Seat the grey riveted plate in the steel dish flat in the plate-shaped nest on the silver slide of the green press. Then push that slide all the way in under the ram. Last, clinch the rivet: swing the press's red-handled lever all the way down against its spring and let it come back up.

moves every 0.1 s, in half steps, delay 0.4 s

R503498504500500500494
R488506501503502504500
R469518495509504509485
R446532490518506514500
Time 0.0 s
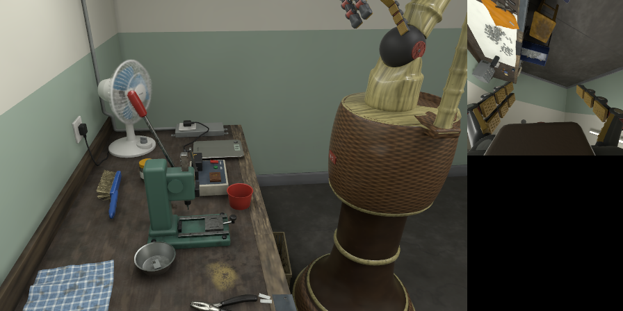C528 R582525443522565427585523547132e655445535

R429546490524508519475
R419552487525508522500
R416554488526510523476
R414554487528510524500
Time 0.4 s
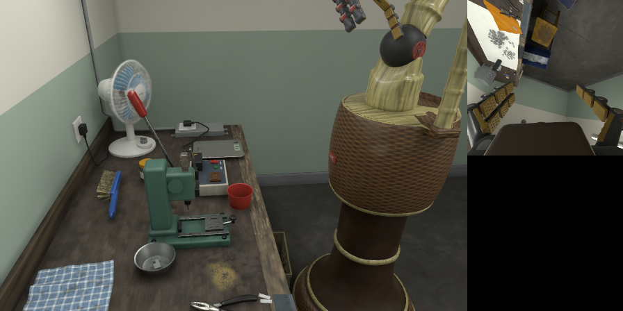C528 R575530441516571432585525546129e650444534

R416552488527510526483
R416552488526510525500
R416552488526510525483
R414552487527510526500
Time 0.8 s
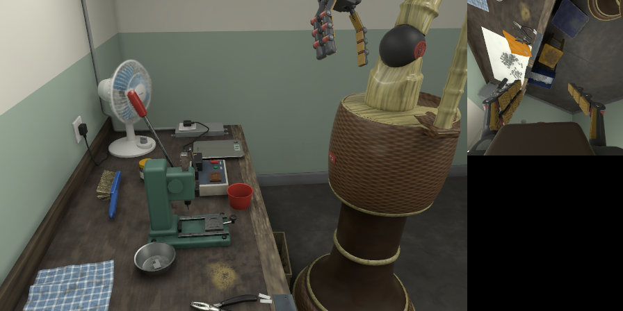C528 R557542438501585447584528547098e636442527

R414552487527510526487
R416552488526510525500
R416552488526510525484
R416552488527510526500
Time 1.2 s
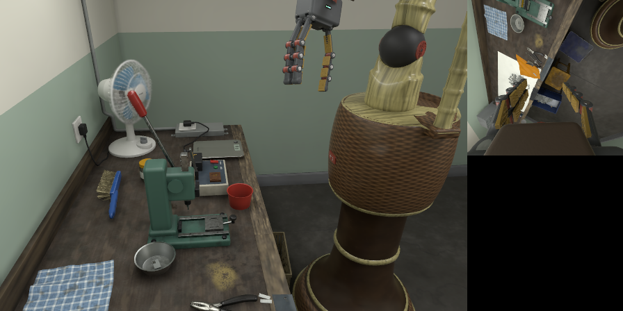C528 R538554434483592466582533547078e622442516

R416552488527510526484
R416552488526508525500
R415552490526508525483
R417554491523508521500
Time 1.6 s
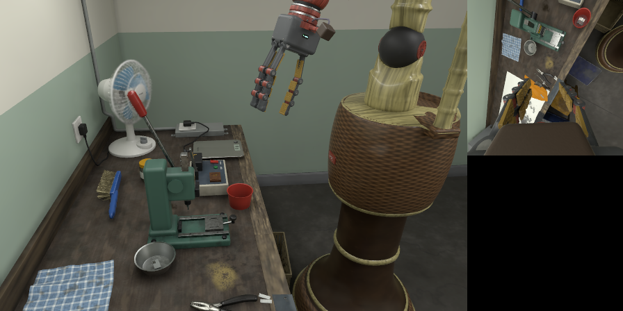C528 R519566431466593486580536548058e607447502

R420558490520508517487
R423562492516508513500
R427568493512506506500
R430572495507506499500
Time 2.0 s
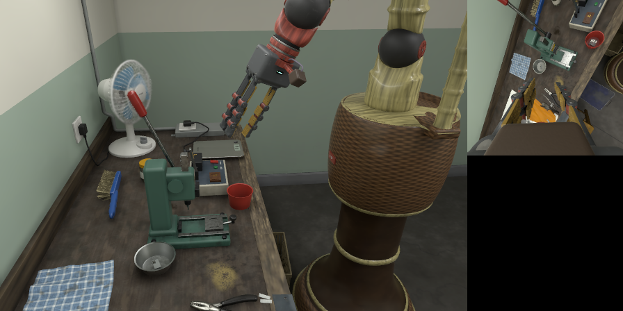C528 R500579427452587506577539551038e594458485

R434576497503504495500
R439580500498504490500
R445582501495502484497
R448584500491502479500
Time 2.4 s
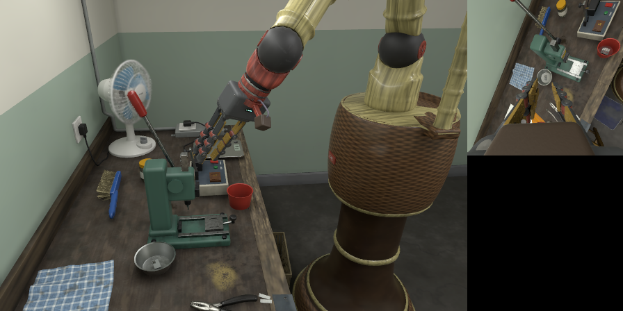C528 R484594424450585517578536550032e579472472

R448586500489502478496
R448586500487502477500
R448584500487502477500
R448584500488502476500
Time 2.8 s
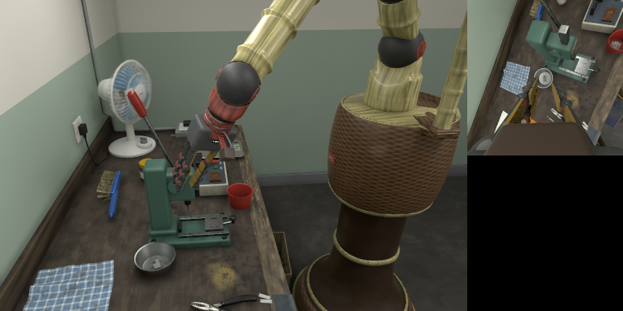C528 R471612423461591516583528548032e564488467

R450586501488502476500
R454586501487502477500
R462586500488502480497
R475574500489502483500
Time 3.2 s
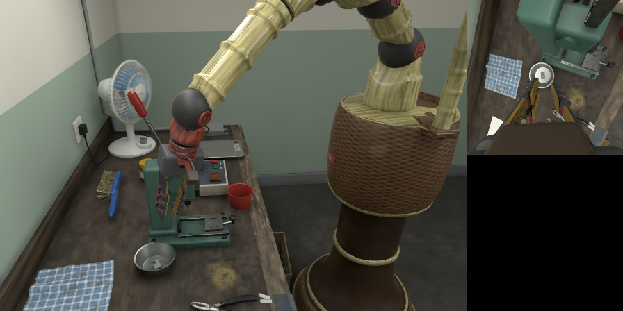C528 R459632422478597509588515544028e548507466

R490556502490502488500
R501530503492502494500
hold
hold
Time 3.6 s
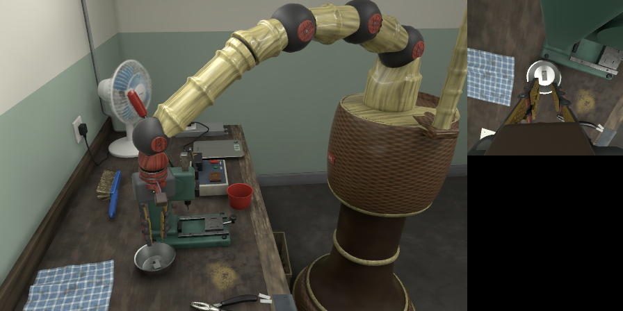C528 R450651421495600502591504542028e536534468

hold
hold
hold
hold
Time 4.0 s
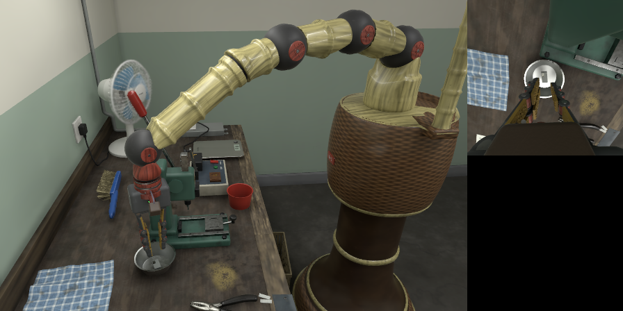C528 R450655421498600499591502541025e535539469

hold
hold
hold
hold
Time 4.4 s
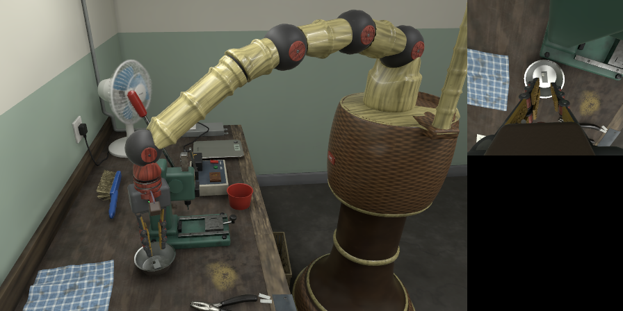C528 R450655421498600499591502541025e535539469

R504492505
R506492505
hold
R504494502
hold
R504498502
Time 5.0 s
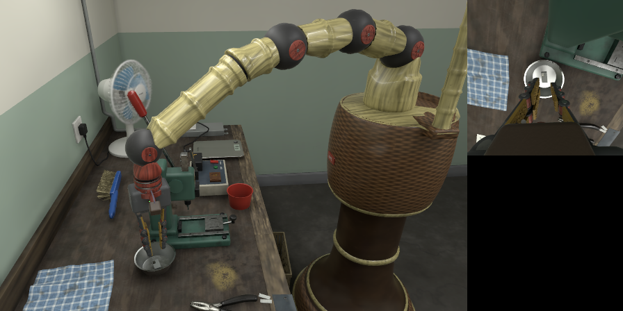C528 R450655421498600499591502541025e535538469

R500516504500498500500
R497534505500496500500
R497550505500496500500
R497550505499496502500
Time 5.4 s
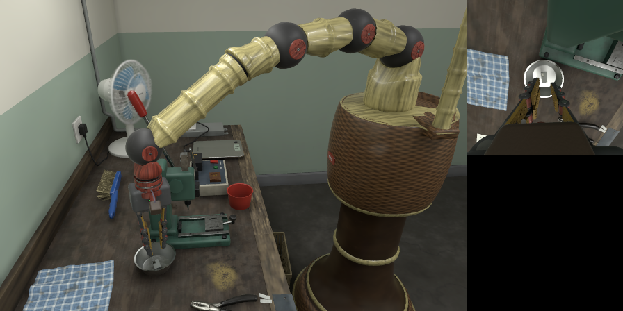C528 R450655421498600499591502541025e535538469

R500538504
R503522504499498502500
R503514504
R504512505
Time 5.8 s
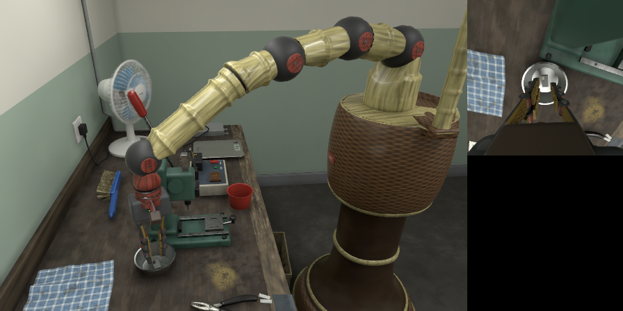C528 R449665422498600499590502544025e534549469

hold
R504498502
hold
hold
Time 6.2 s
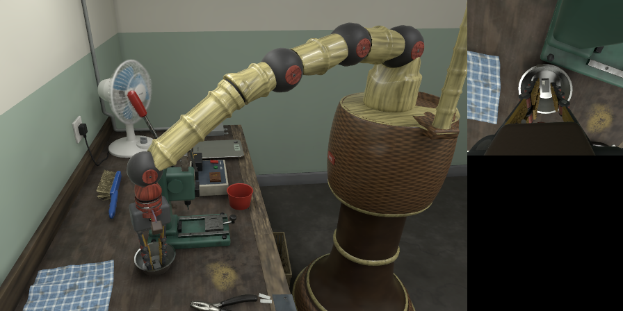C528 R448670422498600499589502545025e533554469

R505496503
R505492503500500500488
hold
hold
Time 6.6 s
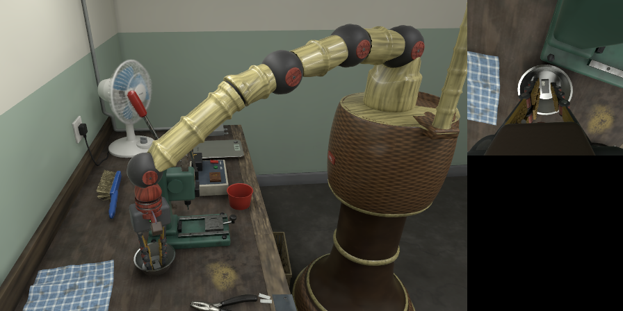C528 R448670422498600499589503545025e533555469

hold
hold
hold
hold
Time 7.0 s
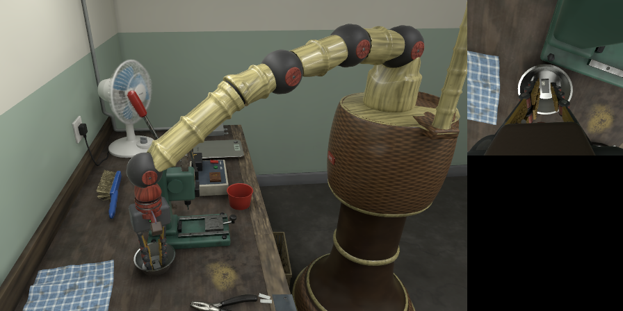C528 R448670422498600499589502545023e534554469

R503494504500500500494
hold
hold
hold
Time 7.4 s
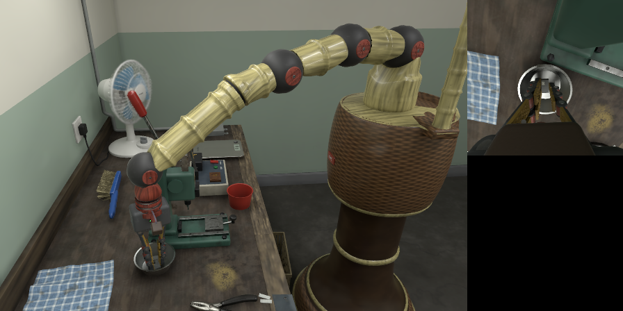C528 R448670422498600499589502545017e534554469

hold
hold
R507494504
hold
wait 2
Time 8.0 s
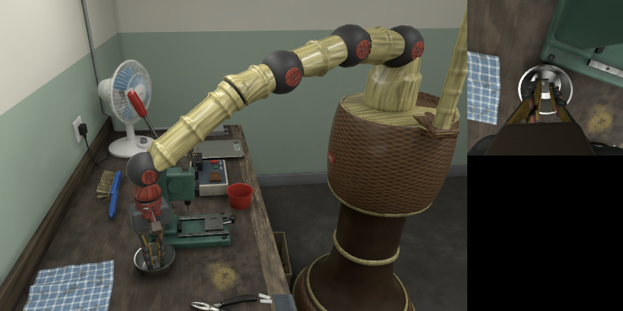C528 R448670422498600499589502545017e533554469

R504470505
R509446505
R529432506499504502500
R559444513500510500500
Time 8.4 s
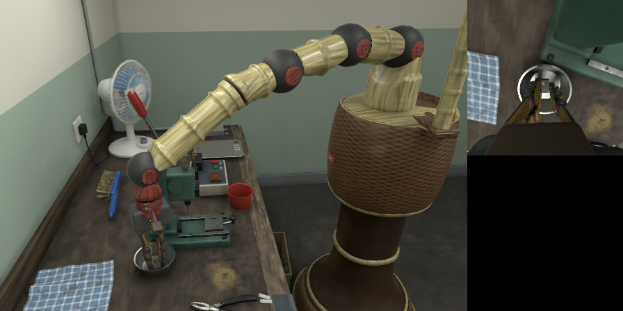C528 R449669422498600499589502545017e534554469

R584460517499514502500
R598478520500516500500
R605488519500516500500
R603488520500518500500
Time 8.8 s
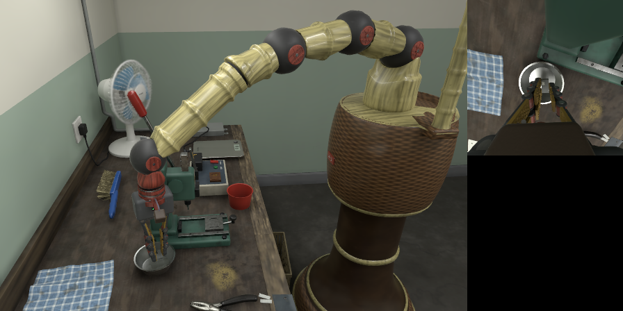C528 R455659423497600499591504542017e536534469

R600488525500518500500
R592488536500518500500
R564492563500520500500
R533496587498520499500
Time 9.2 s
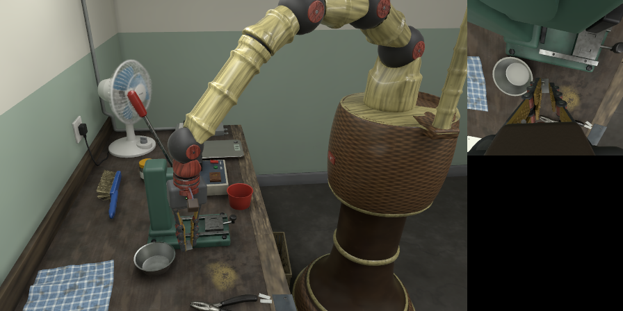C528 R476655427495600499595506530017e545514469

R507502594499516497500
R492504588501514498500
R489504569
R493502548
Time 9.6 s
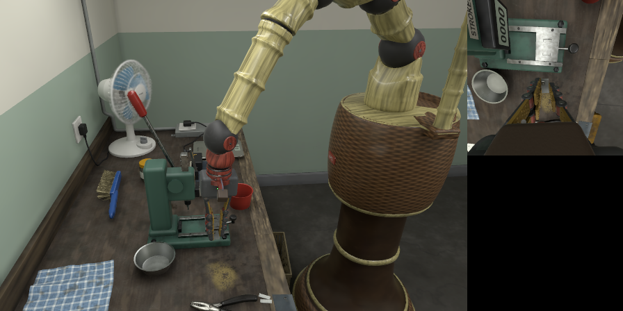C528 R490654439493600498599507516017e550503474

R498498526
hold
hold
R502498501
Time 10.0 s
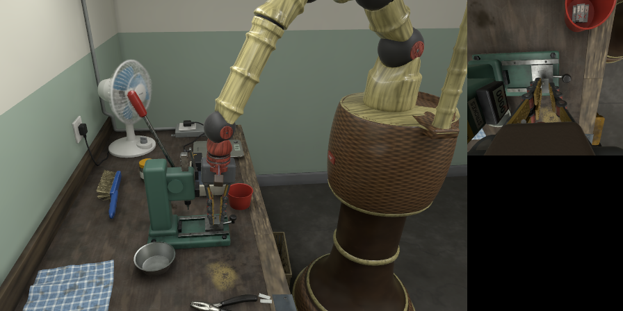C528 R488656454494600499599506509017e547501482

hold
hold
R499496502
R497498501499502502500
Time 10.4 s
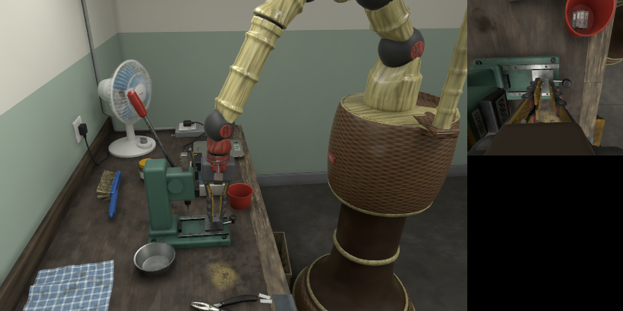C528 R488656455494600499599506509017e547501483

hold
hold
hold
R497504505500498500500
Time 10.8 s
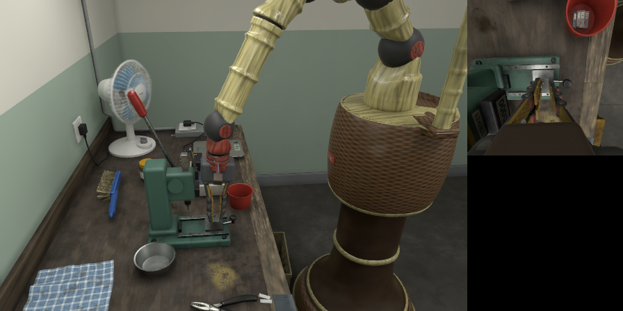C528 R487656455494600499599506509017e547502483

R494512508
R496514507
R499508502
R504504502
R504502502
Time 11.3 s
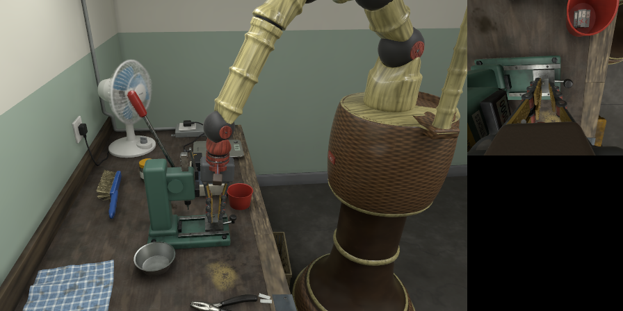C528 R487658456494600499599506509017e546503483

R504500502
Re480506494
hold
hold
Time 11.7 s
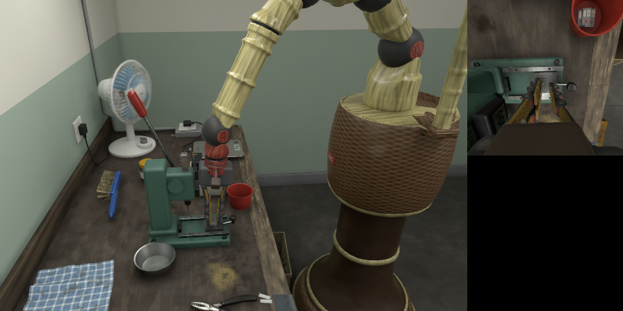C528 R486660456494600499599506509017e545505483

R501498503498500499510
R501498503498500499508
hold
hold
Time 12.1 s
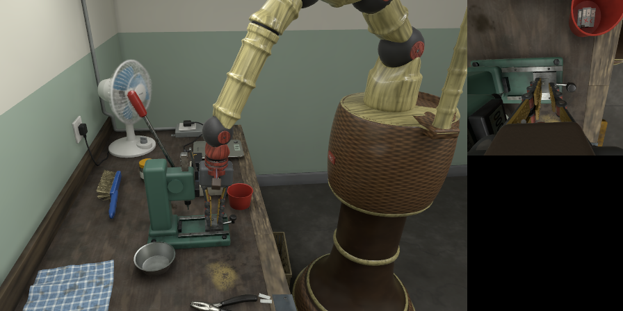C528 R486660456494600499599506509017e544504482

R502496501
hold
R504494502501500503500
R505480503499500506500
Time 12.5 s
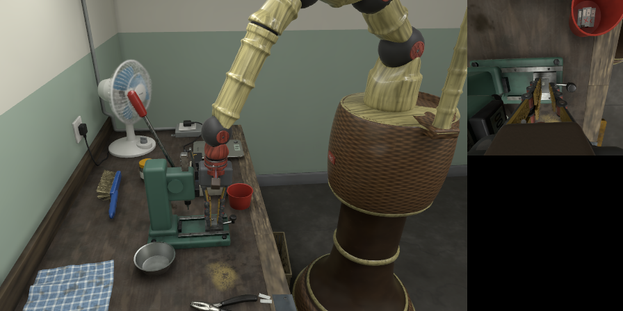C528 R486660456495600499599506509023e544505482

R507464504498500508500
R507462504498500512500
R509474505500500513500
R507488504500500509500
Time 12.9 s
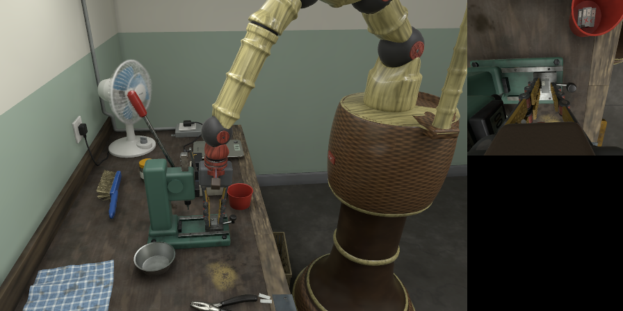C528 R486660456493600499599507509025e545503482

hold
hold
hold
R519492503495498506495
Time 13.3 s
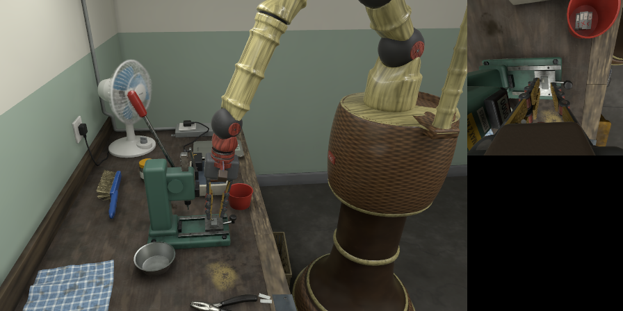C528 R488654457485599498598515509025e550497483

R537490506486498513487
R554490510481500519500
R560490511479500523482
R564490511476498524500
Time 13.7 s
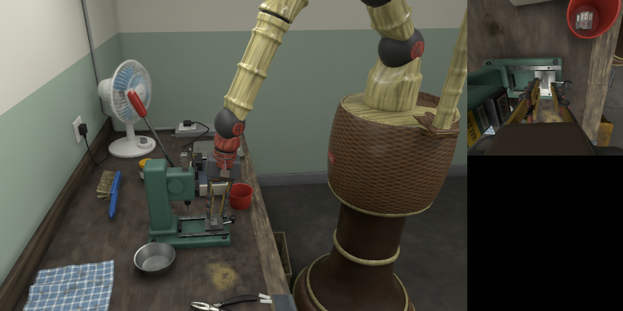C528 R488654456484599497598516509025e551496483

R568492508474498525477
R558502505476498524500
R542514506480500521500
R521528504485500517500
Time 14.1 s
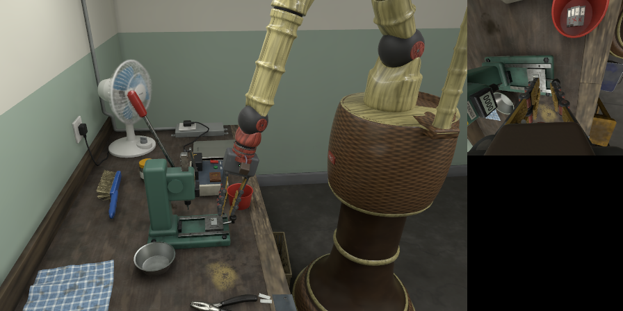C528 R499652458469594484594532507020e557490487

R504538502487500516500
R487530500492500511500
R478512500
R464498499
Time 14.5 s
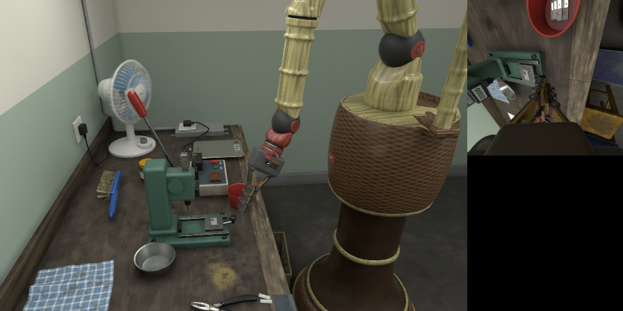C528 R510654460454583469587549501000e557495488

R455496499
R439494495499500502500
R433496494
R442496495
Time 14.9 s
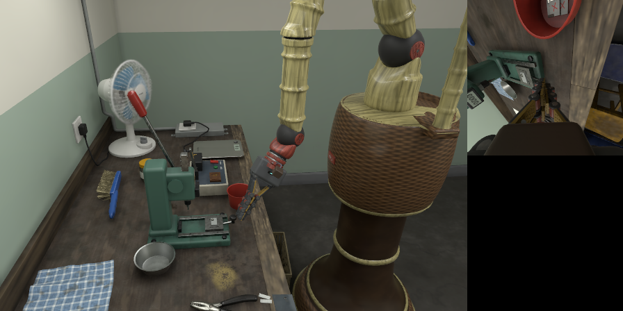C528 R506660459449579465584554499000e553502489

R459494497
R471494499
R476494499
R482494500
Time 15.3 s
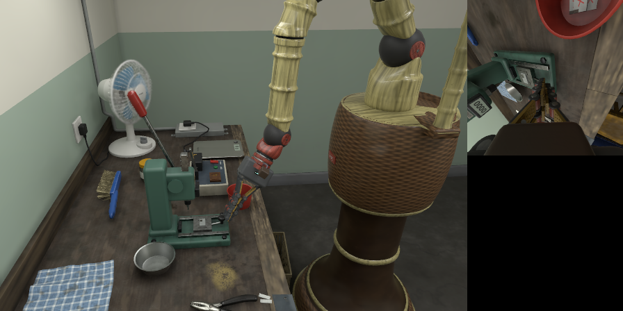C528 R494660458449579465584554499000e549504491

hold
hold
R506476501506494505500
R521454504513488509510
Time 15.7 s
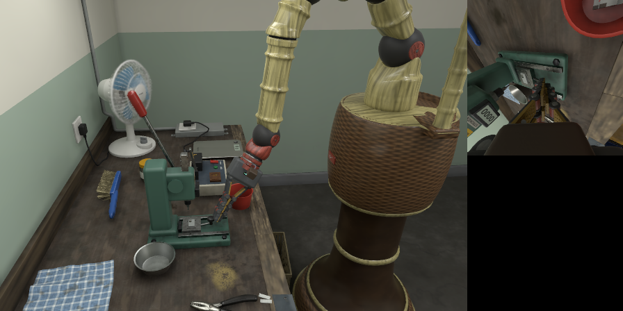C528 R489660458449579465584554499000e548504491

R533434506519482512508
R537424508523476512511
R522414509523474512500
R504412513526474511516
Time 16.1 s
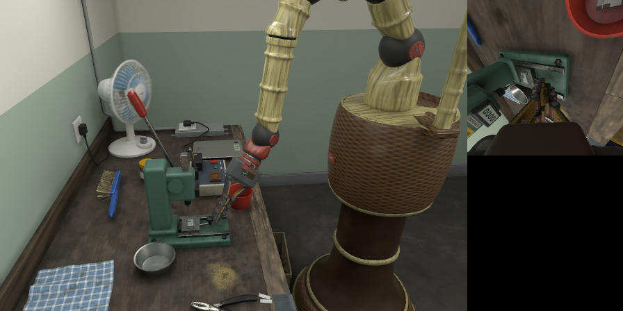C528 R490657458448578466583556503000e551500491

R490410515526474511500
R484408514526474511511
R483406516526476511500
R485406517526476511505
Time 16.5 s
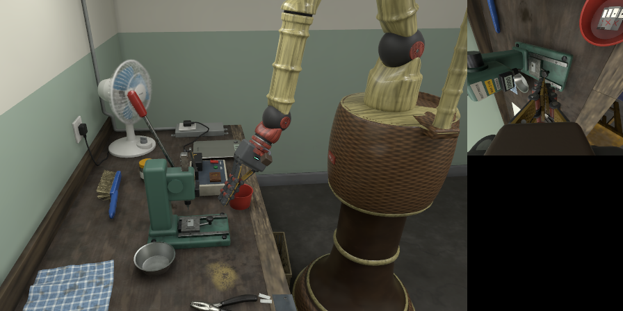C528 R495641460446579470575561526005e562485493

R484408514526474511500
R477412513526474511506
R471414512527474509500
R465418511527476509505
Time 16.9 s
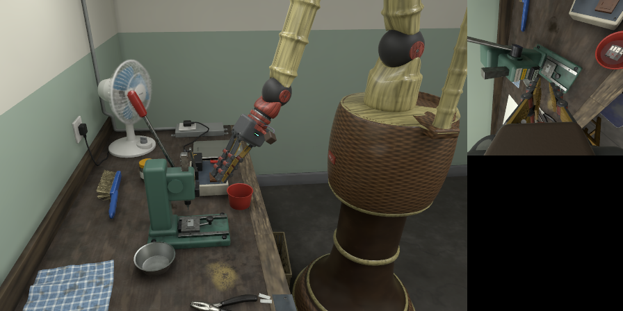C528 R492622463445579475562559551021e573471498

R461424509527476509500
R458430507525476508505
R461444506520480508500
R468458506517484507500
